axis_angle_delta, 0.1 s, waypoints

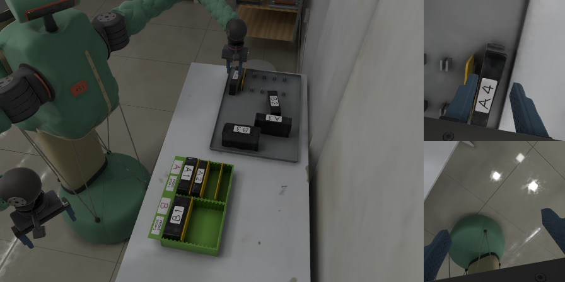R 484 -498 235, 0 0 -100, -32 -95 0, 110. L 522 503 124, 0 -1 -100, -96 -27 0, 40. Camera 1077 -667 1104, -33 58 -75, 86 50 1

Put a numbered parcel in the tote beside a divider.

right position: 0.0 0.0 0.0; rotation: -0.15 0.03 0.99 0.4
left position: -0.4 2.0 -0.8; rotation: 0.09 0.09 0.99 3.3
